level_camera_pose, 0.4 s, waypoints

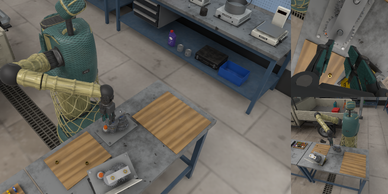R -164 1257 1009, 1 100 1, 83 -1 -56, 36. Base. Camera 1455, 3 72 69, 100 -5 0
R459814502501600501583499444036 B500500500

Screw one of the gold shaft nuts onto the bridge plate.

R442830475501600500599499489036
